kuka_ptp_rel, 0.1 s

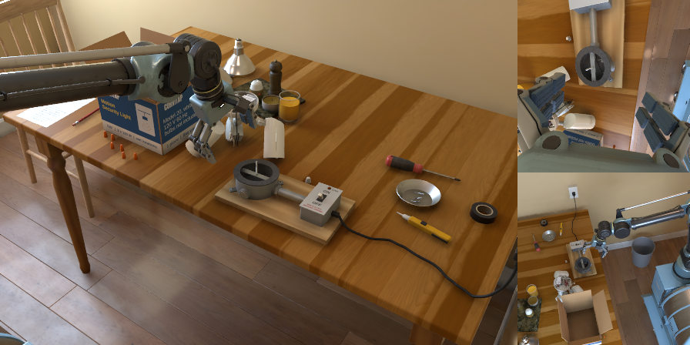R joints -83 11 104 -2 71 -83, 351 701 959, 6 31 -95, -22 -92 -32, 120. Camera 994 -115 1640, -45 66 -60, 82 57 0

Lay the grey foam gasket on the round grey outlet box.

END
